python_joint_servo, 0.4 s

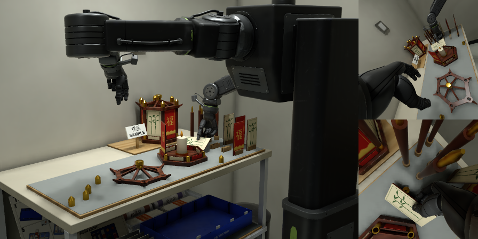R joints 71 26 -102 54 97 -57 103, 593 -151 57, -11 72 -69, 18 -67 -72, 0, tips 14 37 103, 19 49 104, 4 49 103, -8 34 55, -18 33 50. L joints 101 82 -106 122 90 -48 -2, 450 275 285, 0 -1 -100, -76 65 0, 54, tips 12 -6 105, 20 -72 105, 5 -73 105, -8 -34 55, -18 -33 50. Torso joints 822. Base. Camera -704 883 507, 79 -57 -22, -58 -81 0
right.servo_j([1.234, 0.458, -1.782, 0.940, 1.689, -1.000, 1.806])
right.gripper.move(0.000)
right.move_thumb(0.014, 0.037, 0.103)
right.move_index(0.019, 0.049, 0.104)
right.move_middle(0.004, 0.049, 0.103)
right.move_ring(-0.008, 0.034, 0.055)
right.move_little(-0.018, 0.033, 0.050)
left.servo_j([1.771, 1.435, -1.856, 2.128, 1.569, -0.833, -0.031])
left.gripper.move(0.054)
left.move_thumb(0.012, -0.006, 0.105)
left.move_index(0.020, -0.072, 0.105)
left.move_middle(0.005, -0.073, 0.105)
left.move_ring(-0.008, -0.034, 0.055)
left.move_little(-0.018, -0.033, 0.050)
torso.move(0.822)
base.move(0.000, 0.000, 0.000)

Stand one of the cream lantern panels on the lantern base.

right.servo_j([1.323, 0.516, -1.813, 1.065, 1.704, -1.038, 1.871])
right.move_thumb(0.015, 0.051, 0.097)
right.move_index(0.018, 0.043, 0.102)
right.move_middle(0.003, 0.044, 0.100)
right.move_ring(-0.008, 0.034, 0.056)
right.move_little(-0.018, 0.032, 0.050)
left.servo_j([1.770, 1.435, -1.857, 2.129, 1.567, -0.831, -0.030])
left.gripper.move(0.055)
left.move_thumb(0.013, -0.005, 0.105)
left.move_index(0.020, -0.073, 0.105)
left.move_middle(0.005, -0.074, 0.105)
left.move_little(-0.018, -0.033, 0.051)
torso.move(0.823)
